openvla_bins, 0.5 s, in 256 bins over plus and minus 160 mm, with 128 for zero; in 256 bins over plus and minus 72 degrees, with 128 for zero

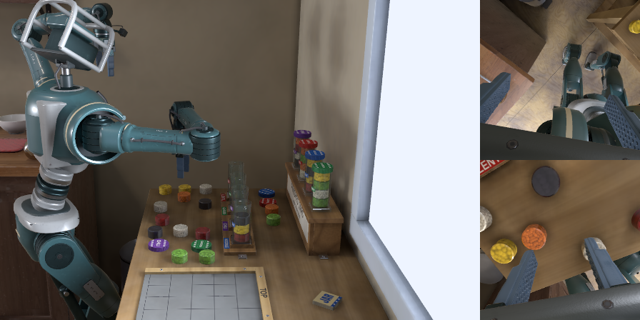R -190 38 1935, -2 95 31, -17 30 -94, 56. L -493 -327 2111, -2 95 31, 52 27 -81, 110. Base. Camera 761, 2 -95 -31

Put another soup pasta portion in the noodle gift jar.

81 138 207 128 124 126 131 128 128 128 128 128 128 255 128 128 128
